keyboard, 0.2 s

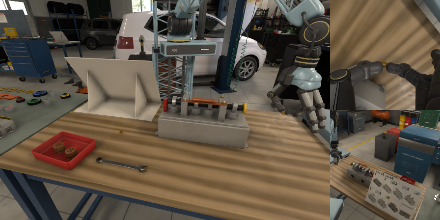R 456 294 535, -1 100 1, 42 2 -91, 5, tips 0 -16 159, 30 104 172, 0 12 160, -30 112 167. Base. Camera 394, 0 47 88, 100 0 0

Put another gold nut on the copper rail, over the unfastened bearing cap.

> a11 r15 s1 x5 thumb 0 1 -1 index 0 -2 1 middle 0 -1 -1 ring 0 -3 2
